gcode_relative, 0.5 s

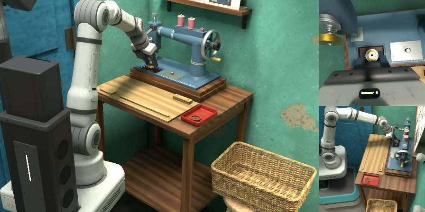R 648 -3 83, 48 -14 -87, -30 -95 -1, 39. Base. Camera -974 -716 793, 82 34 -46, 39 -92 1

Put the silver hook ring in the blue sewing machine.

G91 G1 X3.1 Y0.6 Z-18.8 A0.0 B0.0 C0.0 S29.0
